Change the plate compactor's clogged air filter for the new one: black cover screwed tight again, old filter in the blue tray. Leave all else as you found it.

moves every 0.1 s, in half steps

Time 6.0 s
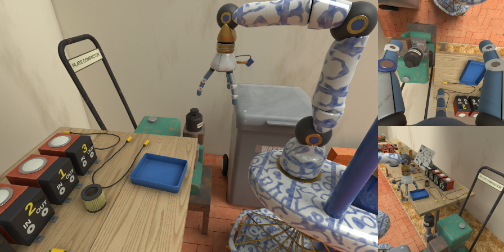C533 R531576425500600501448501414142t500418647i571541647m429541647e606514395

hold
R500496500
R500484500e500484500
R500470500e500468500
R500456500e500458500
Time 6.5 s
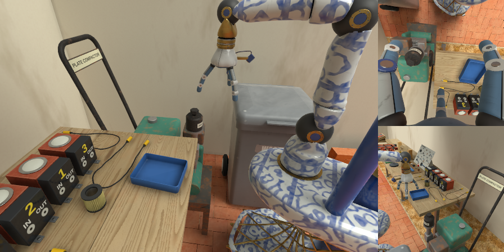C533 R531572425500600501448501414142t500418647i571541647m429541647e606511395

R500446500e500458500
R500450500e500458500
R500456500e500458500
R500458500e500458500
R500458500e500458500
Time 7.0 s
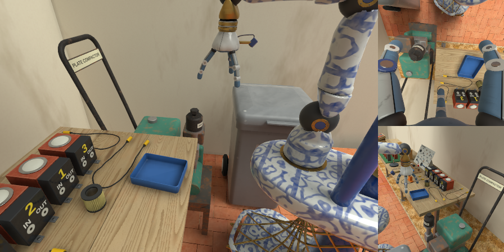C533 R531559425500600501448501414142t500418647i571541647m429541647e606500395

R500460500e500458500
R500460500e500458500
R500458500e500458500
R500458500e500458500
R500464500e500458500
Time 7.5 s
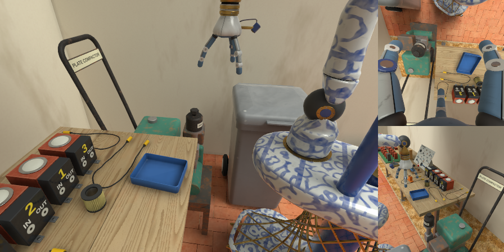C533 R531548425500600501448501414142t500418647i571541647m429541647e606489395

R500476500e500462500
hold
hold
hold
hold
hold
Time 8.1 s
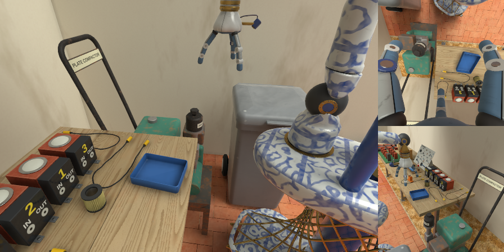C533 R531546425500600501448501414142t500418647i571541647m429541647e606484395

B501502500
B503510500
B507523500
B512536499
B516546499
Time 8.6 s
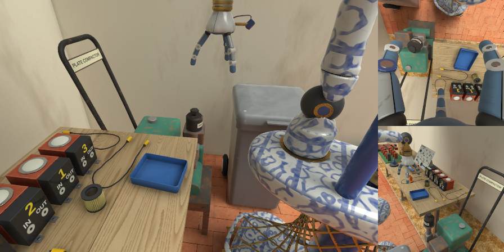C533 R523546418500600501448501415142t500418647i571541647m429541647e600484389

B518552499
B517553499
B516548499
B513539499
B509527499
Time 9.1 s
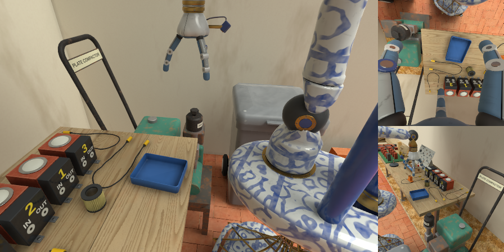C533 R503546402501600501448501415142t500418647i571541647m429541647e579484372

hold
hold
hold
hold
hold
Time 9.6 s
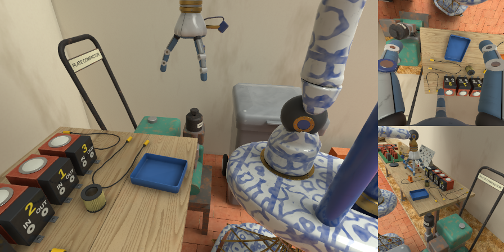C533 R502546401501600501448501415142t500418647i571541647m429541647e577484370

hold
hold
hold
R500504503500526500500t500502500i498499500m502499500
R500508508500554500500t500505500i496498500m504498500
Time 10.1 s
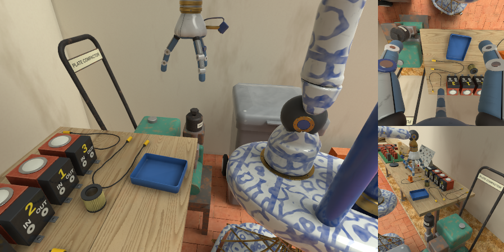C533 R502547401500600501438501422142t500419647i570540647m430540647e577484370

R501514517500582500500i496498500m504498500
R501522523500602500500t500503501i496498501m504498501
R503532532499612499500t500514503i481489504m519489504
R502538540499614499500t500502501i497498501m503498501
R503548551500614500500t500511502i485491503m515491503
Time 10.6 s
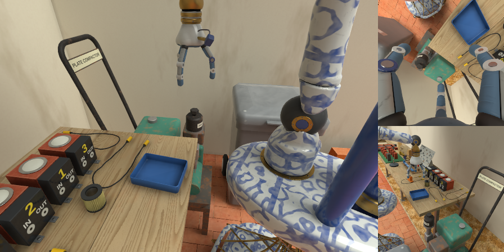C533 R503555409501600499400501504120t500429649i558533650m442533650e574484372

R503554556500612500500t500493498i509505497m491505497
R505560563500612500500
R503564565500614500500
R505566566501614501500
R505566566503614500500
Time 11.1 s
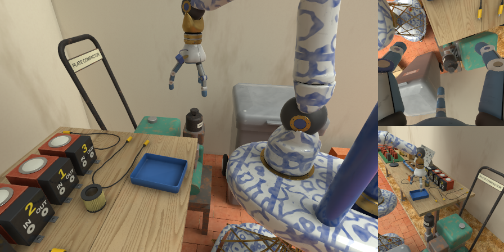C533 R504571426500600499452501588135t500424647i565538647m435538647e567485378

R504564568501612499500
R504564568500614500500
R505564569501614501500
R505560569501612501500
R504556568500612500500
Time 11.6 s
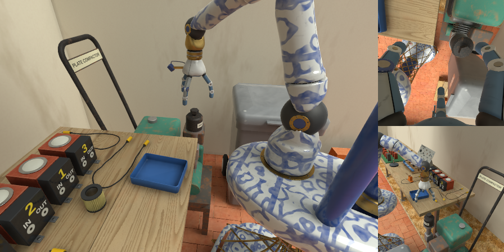C533 R506588444500600499551501586135t500423647i565538647m435538647e555490388

R502550566500614500500
R503542562503614500500
R504536558503612500500
R501530552500612500500
R503524548500614500500
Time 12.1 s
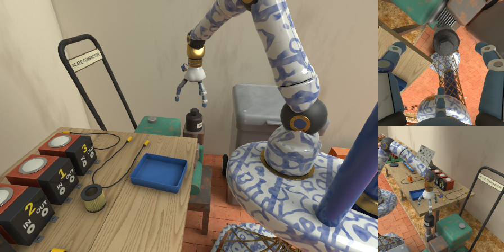C533 R507598459500600499600500500135t500423647i565538647m435538647e544497396

R502520540501614499500
R502516534501610499500
R500512527500592500500
R501510520500568500500
R503504511500538500500
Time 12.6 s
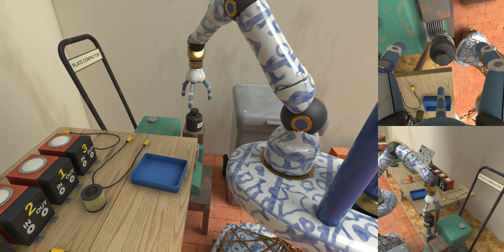C533 R508602466500600499569500427135t500423647i565538647m435538647e535503399

hold
hold
hold
R500512492t500506500i496497500m504498500
R501530484t500511500i491495500m509495500
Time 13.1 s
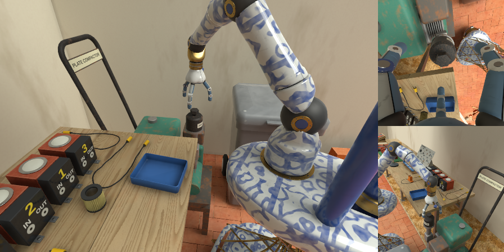C533 R508603466500600500567500426130t500427647i563536647m437537647e535503399

R502558480t500511500i490494500m510494500
R500580482t500508500i491495500m509495500
R501588487t500505500i490495500m510494500
R501578496t500505500i490495500m510494500
R501558499t500505500i490494500m510494500
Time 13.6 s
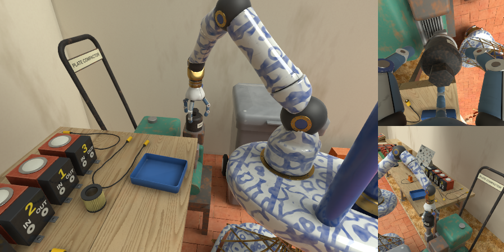C533 R508623463500600499567499426098t500439647i548528647m452528647e530509403

R501540499t500507500i490494500m510494500
R500520500501502501500t500508500i490494500m510494500
Rt500509500i496498500m504498500
Rt500509500i501500500m500500499
Rt500508500i501500500
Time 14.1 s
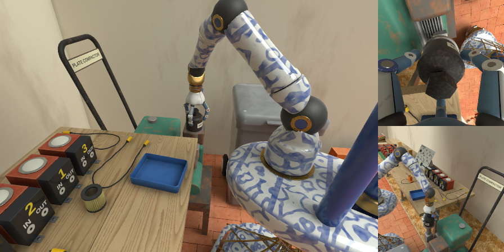C533 R508627462500600500567500426081t500451647i542524647m458524647e528511404

Rt500499499i498498499m502499499
Rt500503499i490494498m510494499
Rt500508499i483490497m516490498
Rt500513498i481489496m519489496
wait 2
R500498500501470499500
R501498501501436499500
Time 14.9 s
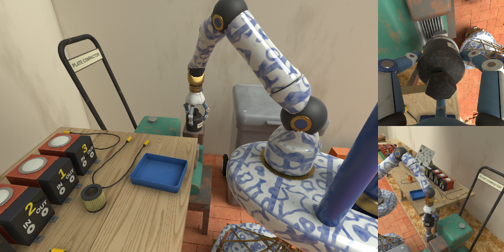C533 R508627462500600500572500431077t500453646i539524646m459522646e529511404

R500498500500406500500i483488496
R499498501500388500500i484488496m520493496
R499498501501378501500
R499496501501376501500
R500496503501376501500
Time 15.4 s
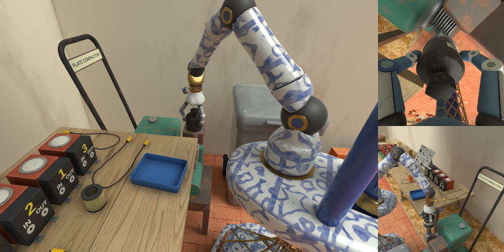C533 R508627463500600500598500522077t500452646i540523646m460523646e535509410

R499496501501376501500e537494528
R499496501501376501500
R499496501500378500500
R499496501500378500500
R499496501500376503500
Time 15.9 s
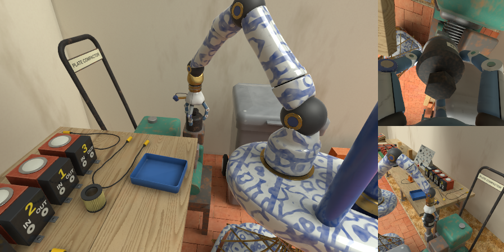C533 R508627463501600500523500597077t500452646i540523646m460523646e543508416

R499494501500376503500
R497494500500378503500
R499494499501378501500
R499494499501378501500
R499494499500376500500e536506529
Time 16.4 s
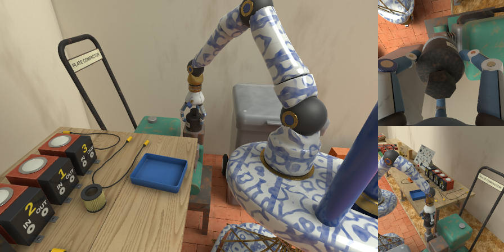C533 R508627463500600500422500563077t500451646i540522647m460523646e551509422

R499494499499376501500
R499494499499378501500
R500492497500378503500
R501492499500376503500i481492496m517492497
R501492499500376500500
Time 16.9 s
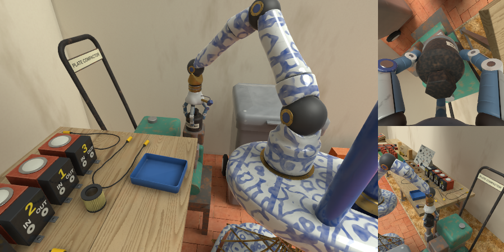C533 R508627463500600500410500457077t500452646i541522647m461523646e560511429

R500492497500378500500
R500492497501378501500
R501492499500378503500
R501492499500376500500
R500492500500376500500
